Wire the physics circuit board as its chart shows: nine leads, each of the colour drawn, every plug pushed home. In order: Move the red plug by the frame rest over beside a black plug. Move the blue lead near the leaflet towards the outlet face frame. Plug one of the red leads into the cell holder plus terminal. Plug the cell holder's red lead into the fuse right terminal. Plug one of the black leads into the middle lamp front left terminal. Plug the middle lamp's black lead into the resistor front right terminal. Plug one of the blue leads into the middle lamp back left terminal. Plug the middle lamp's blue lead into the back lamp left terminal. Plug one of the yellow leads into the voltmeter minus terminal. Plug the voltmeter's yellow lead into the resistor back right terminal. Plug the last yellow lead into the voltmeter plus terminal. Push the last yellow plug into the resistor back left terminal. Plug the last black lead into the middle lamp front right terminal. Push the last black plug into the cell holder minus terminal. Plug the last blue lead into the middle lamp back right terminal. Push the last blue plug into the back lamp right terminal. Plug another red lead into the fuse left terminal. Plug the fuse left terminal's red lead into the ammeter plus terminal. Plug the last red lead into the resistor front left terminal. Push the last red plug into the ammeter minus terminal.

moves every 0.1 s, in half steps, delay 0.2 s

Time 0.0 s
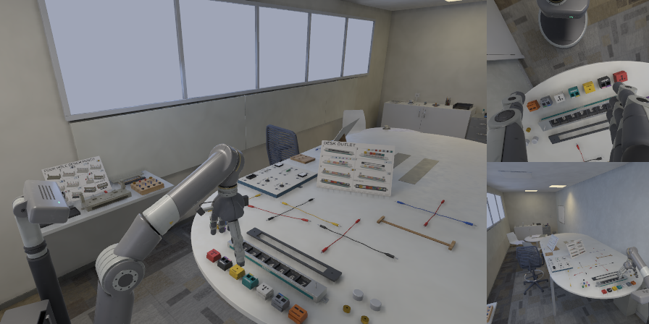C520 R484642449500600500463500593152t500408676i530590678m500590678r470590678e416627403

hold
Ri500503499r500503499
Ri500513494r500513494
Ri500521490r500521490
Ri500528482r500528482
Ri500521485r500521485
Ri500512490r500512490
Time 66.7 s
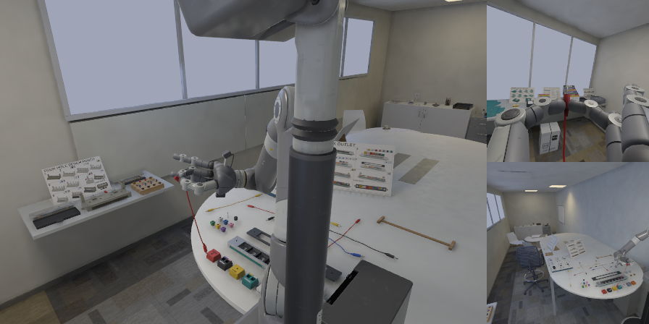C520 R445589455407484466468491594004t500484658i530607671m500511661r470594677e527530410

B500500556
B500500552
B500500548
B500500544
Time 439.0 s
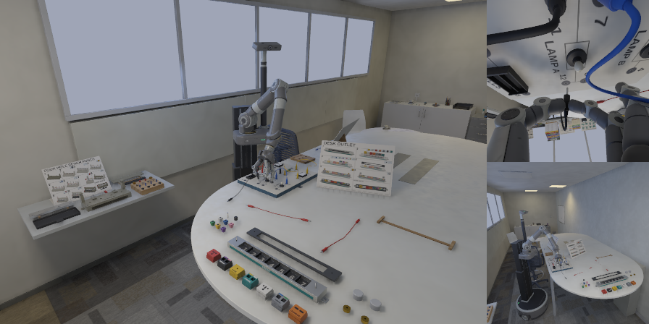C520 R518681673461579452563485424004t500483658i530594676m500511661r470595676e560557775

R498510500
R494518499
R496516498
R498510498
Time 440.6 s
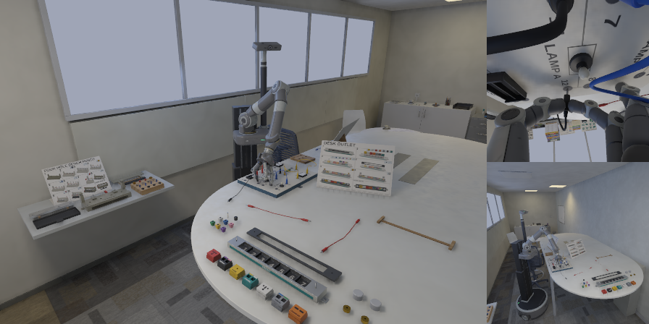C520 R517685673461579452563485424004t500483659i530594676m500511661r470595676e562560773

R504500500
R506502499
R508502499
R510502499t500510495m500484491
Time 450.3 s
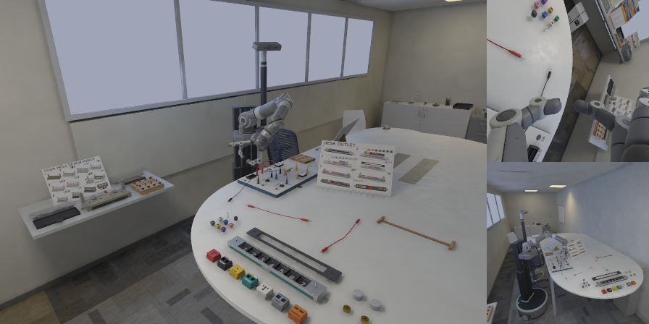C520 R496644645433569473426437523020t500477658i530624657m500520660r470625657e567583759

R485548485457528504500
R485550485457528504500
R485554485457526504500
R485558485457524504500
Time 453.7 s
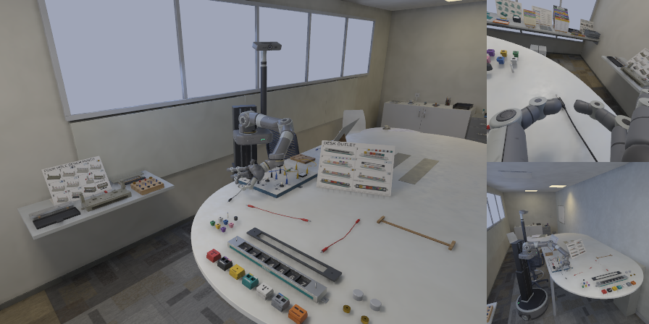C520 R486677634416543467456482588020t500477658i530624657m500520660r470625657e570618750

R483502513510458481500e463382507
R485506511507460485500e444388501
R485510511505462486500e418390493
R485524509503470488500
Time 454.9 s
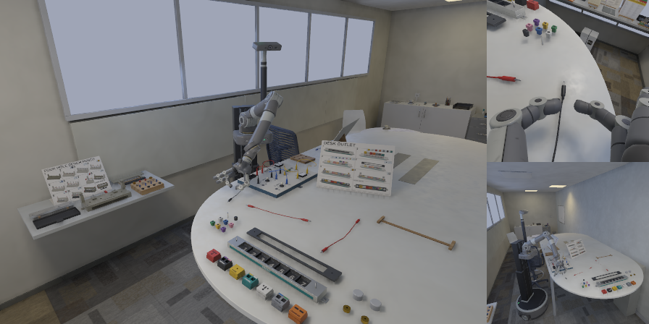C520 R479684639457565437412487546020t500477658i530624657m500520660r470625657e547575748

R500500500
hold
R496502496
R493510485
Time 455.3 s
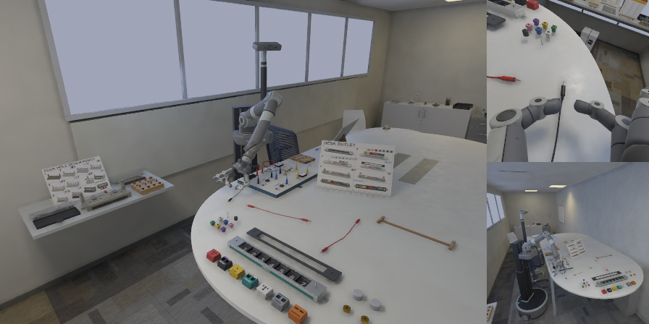C520 R479684639458565437412487546020t500477658i530624657m500520660r470625657e547575748

R490518475
R487522469
R487526467
R487530469
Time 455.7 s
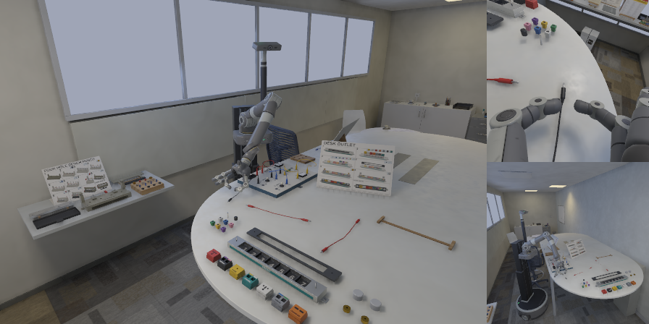C520 R477686636458565437412487546020t500477658i530624657m500520660r470625657e545578745

R490532475
R493528487498500500500
R498524496
R500516500
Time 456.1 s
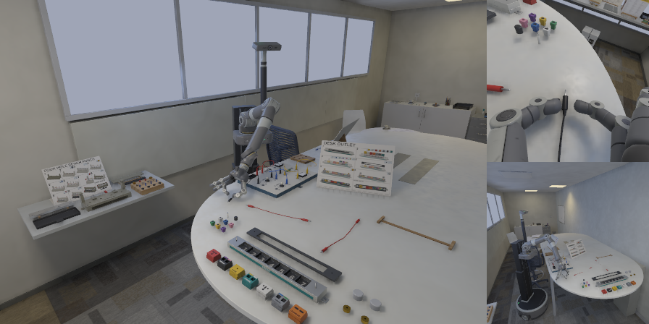C520 R475693629458566438412487546020t500477658i530624657m500520660r470625657e542586740

R500508500t500505500m500494500
hold
R498502502t500505500
Rt500504500m500494500
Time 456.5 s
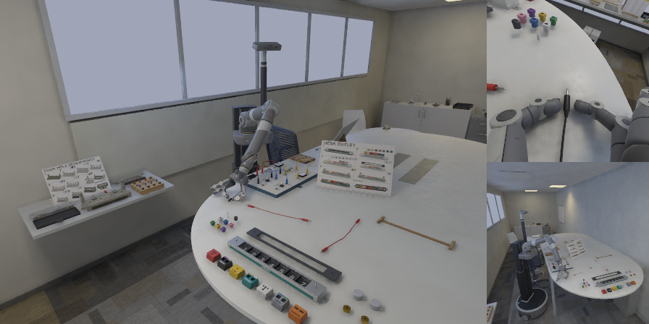C520 R474696629458565437412487546018t500478658i530624657m500520660r470625657e542589739

R498500500t500503500m500494500
Rt500503500
Rt500501500m500494500
Rt500503498i500499501m500494496r500497502
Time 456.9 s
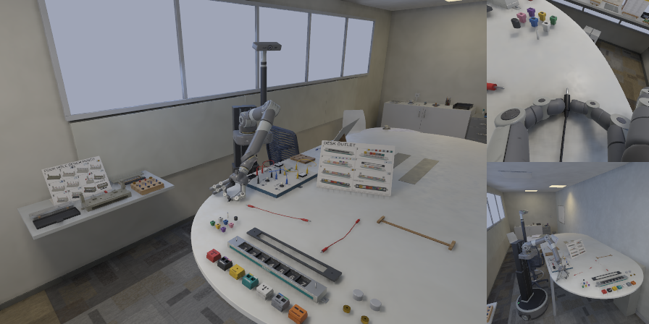C520 R474697629458565437412487546006t500483658i530624657m500512661r470625657e542589739

Rt500507495i500495504m500488492r500493506
Ri500491508m500488491r500493506
R502500500t500508495m500487491r500492506
R504498498t500509494i500492506m500485490r500492506
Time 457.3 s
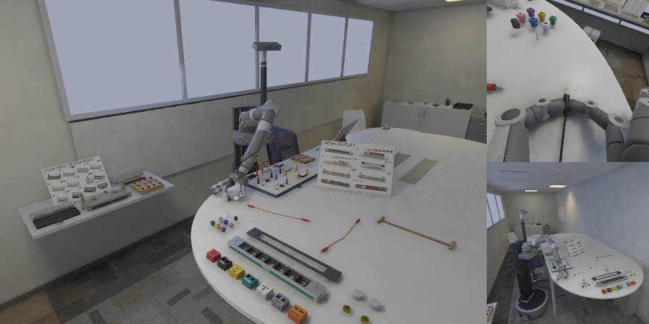C520 R474696629458565437412487546004t500483658i530623658m500511661r470623658e542589739

R502492498t500511493i500492506m500482488r500492506
R500484498t500512492i500492506m500480486r500492506
R500482500t500514491i500492505m500478484r500492506
R500488500t500511492i500495503m500482487r500492505
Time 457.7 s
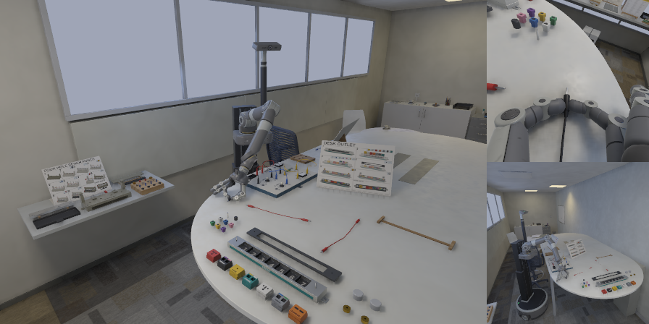C520 R474696629457565437412487546004t500483658i530613667m500511661r470618662e542588739

R500496500t500508495i500497502m500487491r500492505
Rt500506496i500496502m500489493r500492505
Rr500492505
Ri500499501r500492504
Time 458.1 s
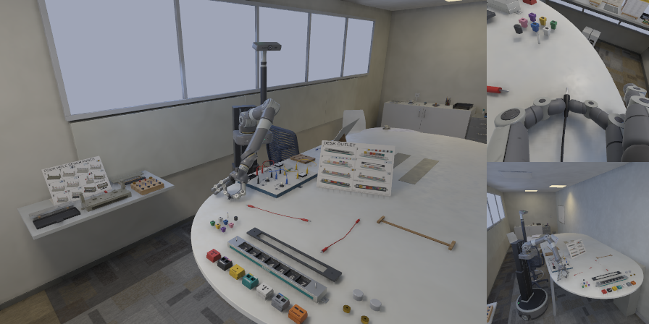C520 R475693629458565437412487546004t500483658i530606671m500511661r470609668e542586740

R498498502i500498501r500491504
Rr500492504
Rt500508495i500503498m500486491r500495503
R500502500t500510494m500484489
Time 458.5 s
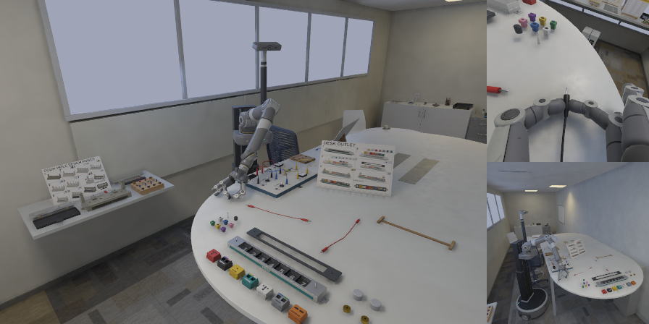C520 R474693629458565437412487546004t500483658i530605672m500511661r470599674e542586740

R502500498t500512492m500481486
R502482498t500514491m500478484
R500458500500500498500m500477484
R503440508509496495500t500512492m500481486r500498501
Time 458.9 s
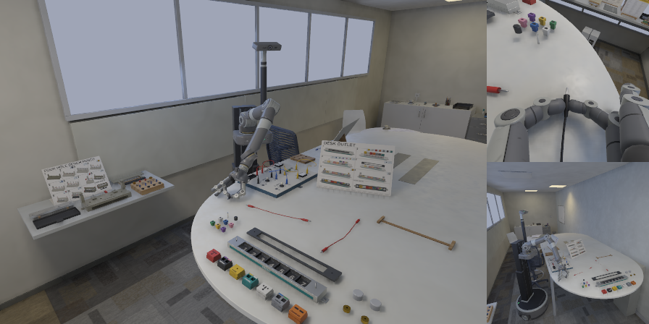C520 R474693629457565437412487546004t500483658i530604673m500511661r470597675e542586740

R511432517517488491500t500509494i500501499m500486490r500496501
R507436531525484488500t500507495m500488492r500497501
R500450548533480485500t500509495i500502499m500486491r500499500
R493462558538486481500t500510493m500484489r500502499e389424532
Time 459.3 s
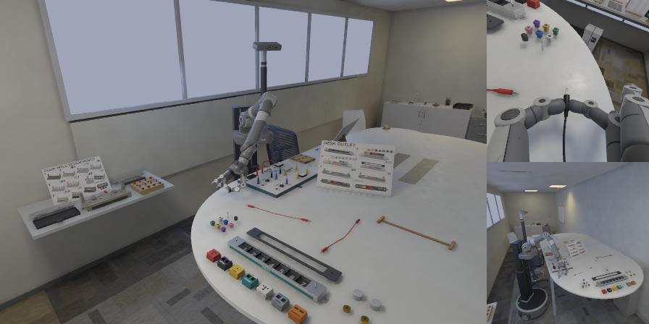C520 R476681631462570439410487542004t500483658i530605672m500511660r470594677e535573744

R489468557540500481500t500512493m500482488e424456521
R491474553542514482500t500513492i500504497m500480486
R498482550540524479500t500514490m500478484
R498486550540530479500r500501500
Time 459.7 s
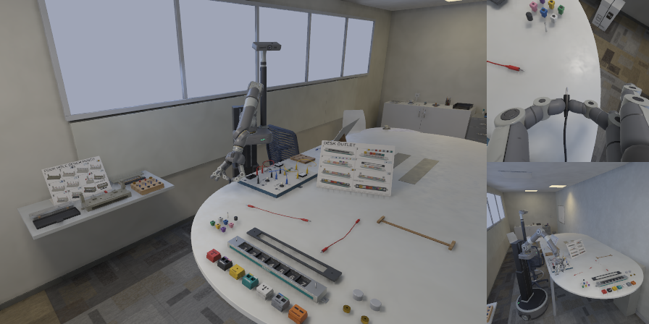C520 R475672643476587458406489532004t500483658i530605672m500510660r470593677e516557751

R496490550538532477500t500516490m500476484
R500494548536532475500
R506498549537530473500
R510500547535532473500
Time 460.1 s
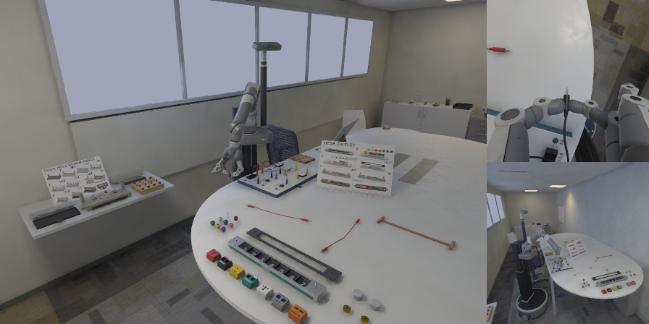C520 R474669654483597485411491546004t500483658i530602674m500510660r470594676e512559748

R514502545533532471500
R516502546529532468500
R520502544527534468500
R524502544523536468500
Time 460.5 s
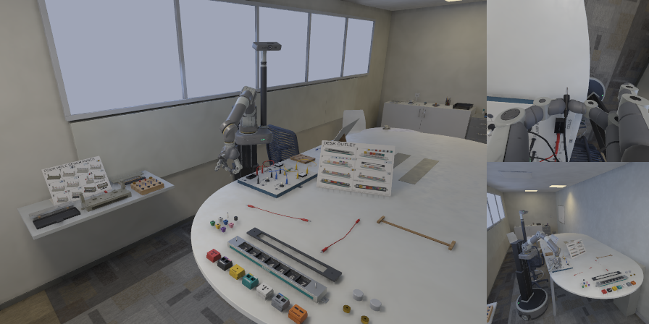C520 R477669666505599515425494566004t500483658i530602674m500510661r470595676e504565743

R527502541521538468500
R530502541517540467500
R537504539515540469500
R541504536511542471500
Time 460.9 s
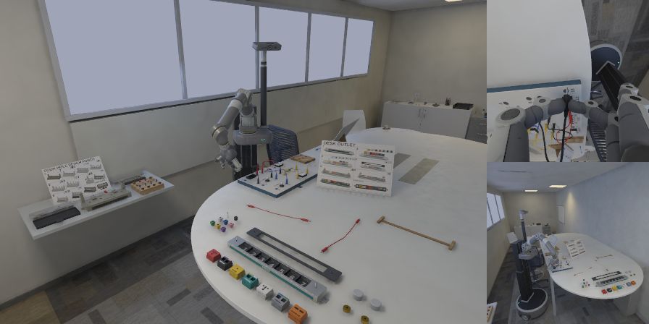C520 R483669676534591526445497584004t500483658i530602674m500510661r470595676e497568742

R545506532508544473500
R536524525506534476500
R519552516503520484500
R508560505501510490500
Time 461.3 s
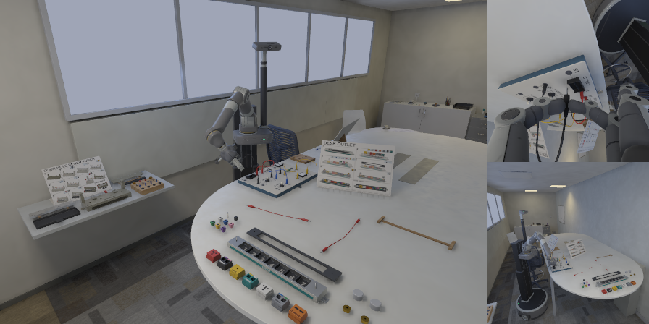C520 R492669684559579517474498597004t500483658i530602674m500510661r470595676e493564745

R502544500t500515490m500478485r500499500
R500524502m500477484
Rm500478485
Rt500512493i500504497m500483489r500498501
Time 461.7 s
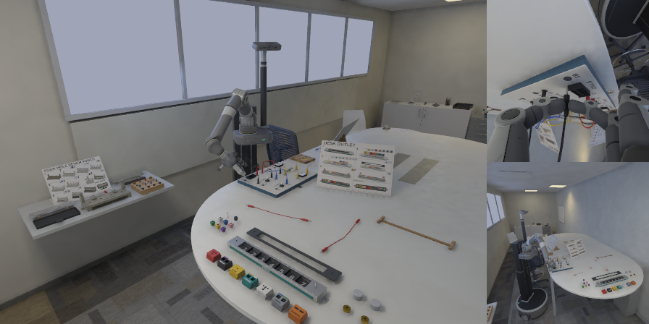C520 R495680685567573512483499599004t500483658i530602674m500510661r470594677e491568742

Rt500508495m500488493
Ri500505497r500499501
Rr500501500
hold
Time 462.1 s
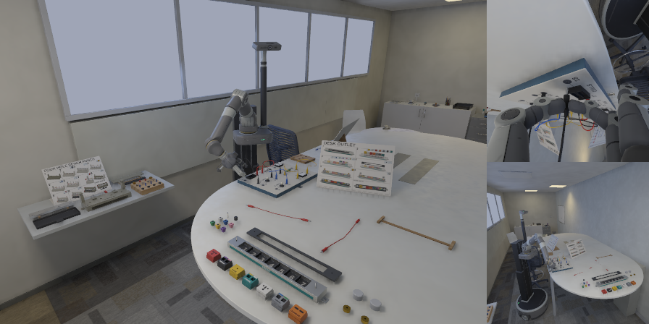C520 R495681685567573512483499599004t500483659i530601675m500510661r470592677e491569742

hold
R502512500
R504520502
R506518503
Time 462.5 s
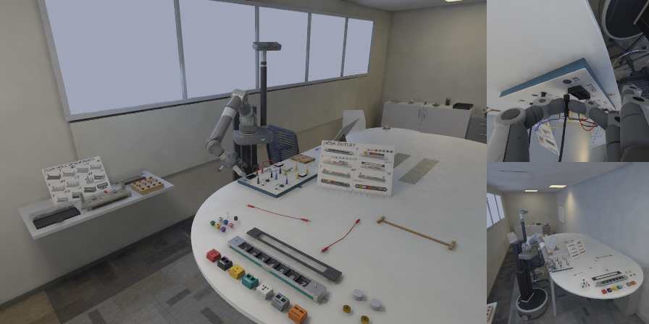C520 R495681685567573512483499599004t500483658i530605672m500511661r470593677e491569742

R506510501
R506504501
R504502500i500502498r500501499
R500504500
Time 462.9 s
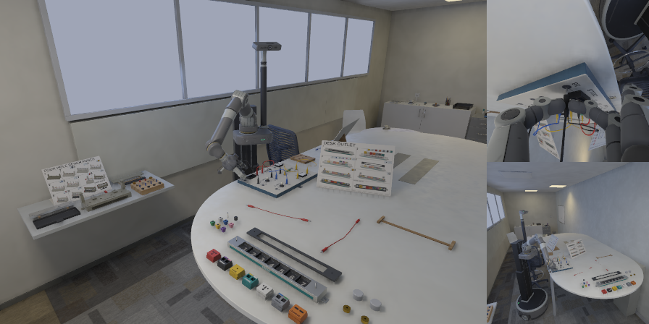C520 R496685686567573512483499599004t500483658i530605672m500511661r470593677e491570741

R500506500
R500504500
hold
hold
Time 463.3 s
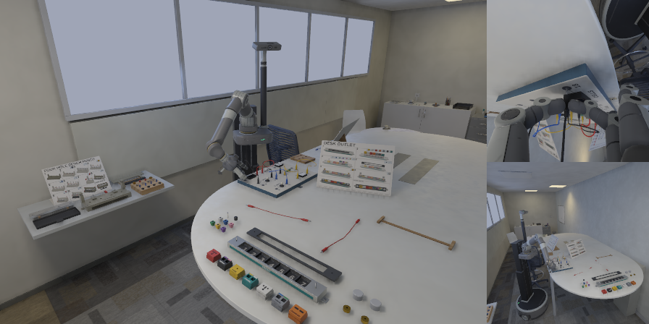C520 R496685686567573512483499599004t500483658i530602674m500511661r470594676e491571741

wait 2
R500502500
R498504500
R496502500t500509495m500487493
R496502500t500511494m500484491
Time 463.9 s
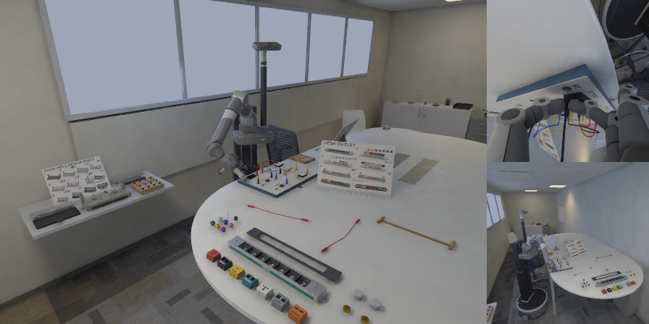C520 R496686686567573512483499599004t500483658i530601674m500511661r470594676e491571741

R498504500t500510494m500485491
R498508500t500511494m500484491
R498510500t500512493m500482489
R498512500t500513492m500480487
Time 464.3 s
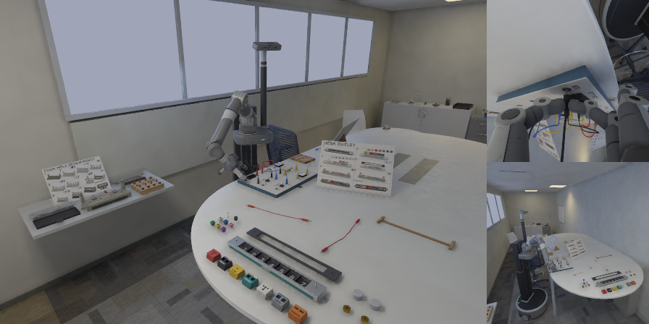C520 R496686686567573512483499599004t500483658i530601674m500511661r470594676e491571740

R500510500t500515491m500478485
R500508500t500516490m500475483
hold
hold
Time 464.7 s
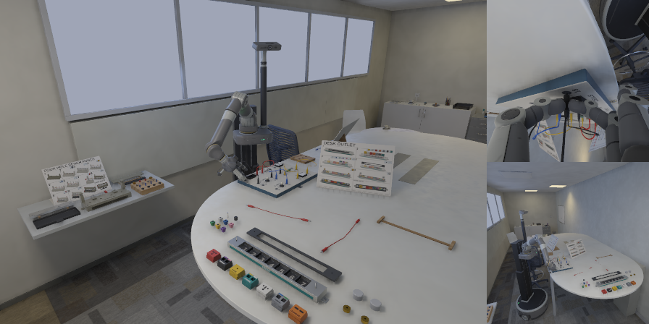C520 R496687686567573512483499599004t500484658i530601674m500511661r470594676e490572740

R502506500
hold
hold
R500504500t500512493i500505497m500481488
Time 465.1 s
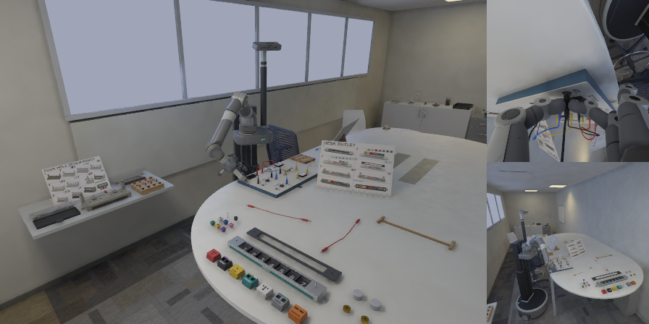C520 R496687686567573512483499599004t500484658i530601674m500511661r470594676e490572740

R500502500502498504500t500504498i500502499m500493497
R502496500502498522500t500499500i500501500m500501500
R504490500500496540500t500498500m500502500
R508482503500496548500t500496500m500504500e584450528
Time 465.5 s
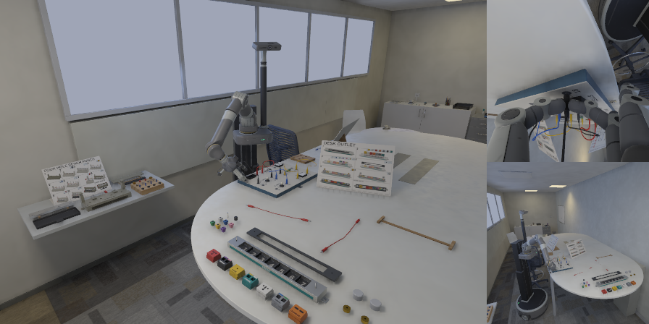C520 R495687686565575513483498599004t500484658i530602674m500511661r470594676e491572740

R506480501502496550500t500495500i500499501m500505500
R504484500502496550500t500493500i500511493m500507499r500514493
R506490499501496552500t500495499i500516489r500517491
R510494499501496552500t500499499i500513491r500517490
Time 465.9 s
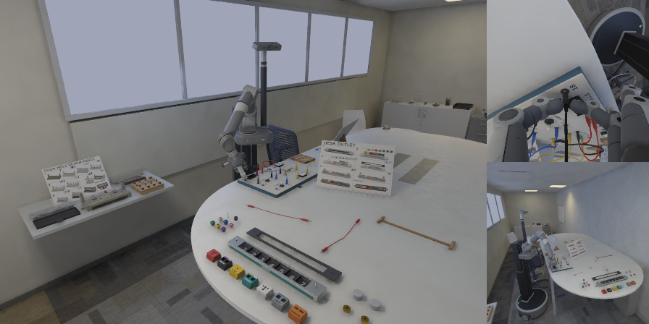C520 R496685686534593515482491598012t500480659i530602674m500515661r470594676e508563745

R512496501500496548500t500508500i500515487m500495500r500521485
R508498501499496530500t500508500m500495500r500516488
R502500498m500495500
Rt500504500m500495500
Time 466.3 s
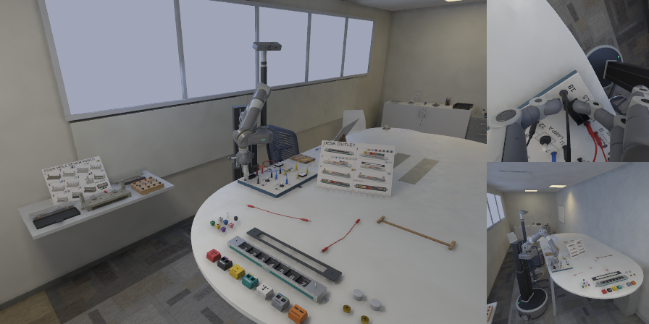C520 R497684686500599515483485597014t500480658i530618663m500517660r470618662e529561750

Rt500498500m500495500
Rm500495500
R502500502t500503498i500505496m500494497r500498502
Rt500508496i500501499m500490494r500494505
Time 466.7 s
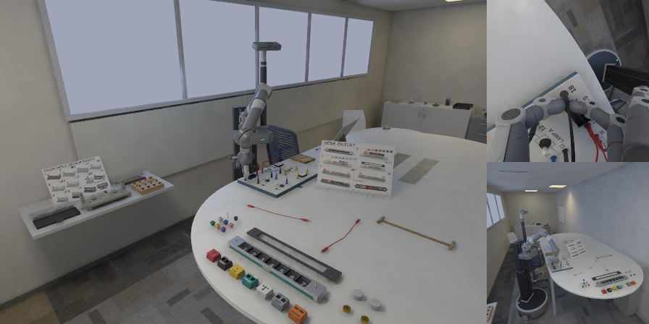C520 R497684686498599515483484597006t500483659i530619662m500512661r470625657e531561751

Rt500512494i500497503m500486491r500493506
R500502500t500512494i500493506r500492506
R500504502i500493506r500492506
R498506502i500493505m500485491r500492506
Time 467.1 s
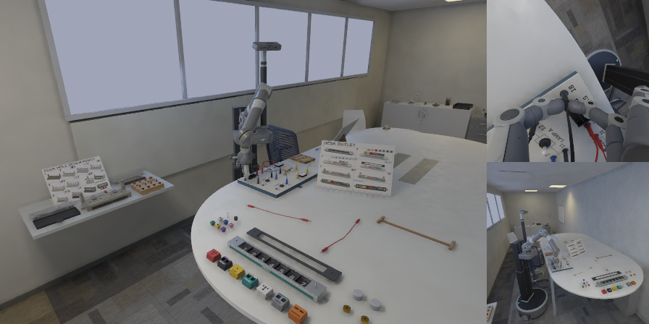C520 R497684686498599515483485597004t500482658i530617664m500510660r470619662e531561751

R498510502r500492505
R500514502i500495503r500492505
R500518502i500495503r500492505
R500520502r500492505
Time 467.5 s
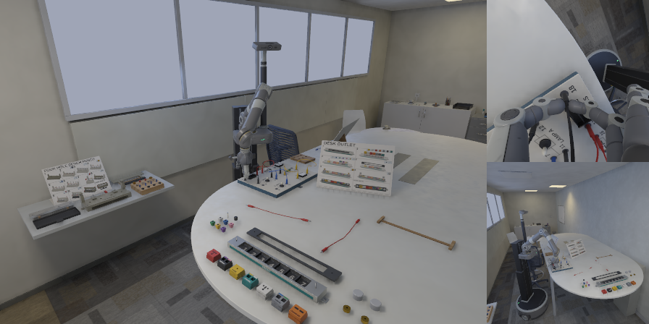C520 R497684686498599515483485597004t500483658i530610669m500511660r470610668e531561751

R500522502i500495503r500492505
R500520502
R500518504
hold
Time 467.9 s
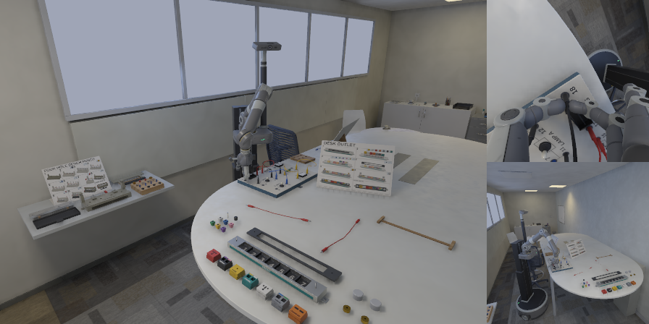C520 R497686686498599515483485597005t500483658i530605672m500511660r470602673e531562750

hold
R500510504i500499500m500484492r500500499
R500504504t500508496i500505497m500489494r500507496
R496502502t500500499i500513491m500501498r500515491
R490498501t500494501i500516489m500508500r500519488
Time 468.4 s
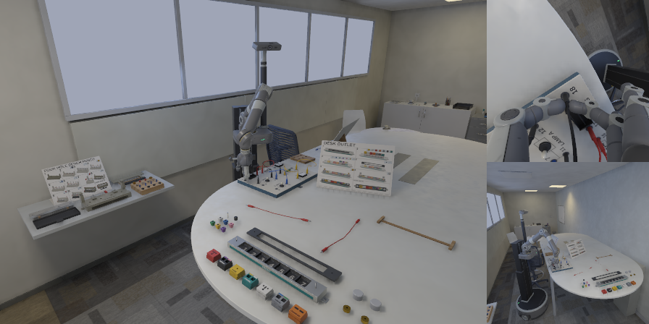C520 R497686686498599515483485597005t500483658i530602673m500511660r470598675e531562750

R476490500t500493501i500514490m500510501r500516489
R462484495t500493501i500513490m500510501r500513490
R455478492t500497500m500504501r500509492
R457470492r500505495
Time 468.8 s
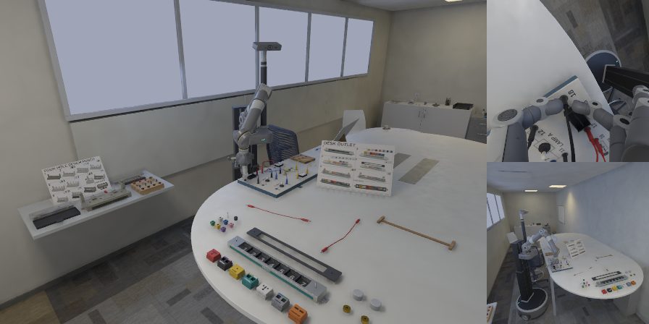C520 R493684685498599515483485597016t500479658i530618662m500518660r470618663e530562750

R472454496
R492434499
R504398502r500503497
R511372509502496500500r500503497
